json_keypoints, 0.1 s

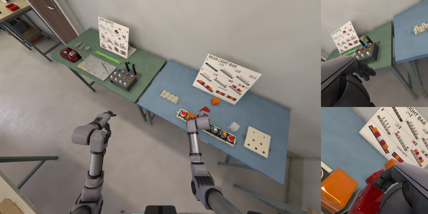R 479 -308 80, -5 -8 -100, 87 -50 0, 50, tips 15 14 124, 23 79 125, 5 80 125, -12 43 56, -28 40 50. L 400 309 231, 0 0 -100, -100 0 0, 96, tips 15 12 123, 26 -105 124, 5 -106 125, -16 -106 122, -40 -102 103. Base. Head 0 66. Camera 220 0 892, 41 0 -91, 0 -100 0
{"right": {"points": [484.8, -298.4, 199.8, 449.0, -290.1, 80.3, 509.7, -325.3, 80.2], "thumb": [14.7, 14.3, 124.2], "index": [23.4, 79.3, 125.2], "middle": [5.0, 79.7, 125.3], "ring": [-11.7, 42.5, 55.7], "little": [-27.7, 40.0, 50.4]}, "left": {"points": [400.3, 309.3, 351.5, 342.3, 309.3, 231.5, 458.3, 309.3, 231.5], "thumb": [15.0, 12.0, 123.1], "index": [25.9, -105.5, 124.4], "middle": [5.0, -106.2, 125.3], "ring": [-16.1, -106.3, 121.7], "little": [-39.7, -102.0, 103.2]}, "base": [0.0, 0.0, 0.000], "head": [0.001, 1.149]}

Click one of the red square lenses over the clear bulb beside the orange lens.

{"right": {"points": [484.2, -297.9, 196.4, 454.8, -293.2, 76.9, 502.7, -321.0, 76.8], "thumb": [16.8, 41.3, 118.2], "index": [22.5, 65.9, 123.2], "middle": [5.0, 65.2, 121.3], "ring": [-11.6, 42.6, 55.7], "little": [-27.5, 40.1, 50.3]}, "left": {"points": [400.3, 309.5, 351.6, 342.3, 309.4, 231.6, 458.3, 309.4, 231.6], "thumb": [15.0, 11.9, 123.1], "index": [25.9, -105.4, 124.4]}, "base": [0.2, 0.0, 0.000]}
